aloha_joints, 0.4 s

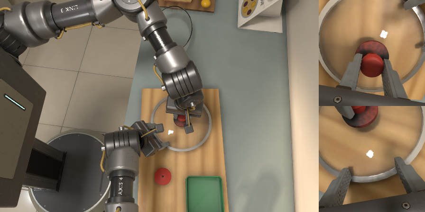R joints 89 1 -102 105 -61 -36 -32, 503 89 37, 45 37 -81, 63 -77 0, 72. L joints 105 15 -115 84 -71 16 64, 579 152 77, 0 0 -100, -100 8 0, 32. Torso joints 678. Base. Camera 530 -146 909, -4 37 -93, 100 7 -1
[1.824, 0.259, -1.999, 1.472, -1.238, 0.278, 1.123, 0.29, 1.545, 0.018, -1.781, 1.833, -1.057, -0.629, -0.561, 0.65, 0.678, 0.000, 0.000, 0.000]

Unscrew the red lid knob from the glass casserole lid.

[1.821, 0.256, -1.994, 1.462, -1.242, 0.282, 2.099, 0.16, 1.537, 0.015, -1.788, 1.819, -1.054, -0.625, -0.572, 0.65, 0.677, 0.000, 0.000, 0.000]
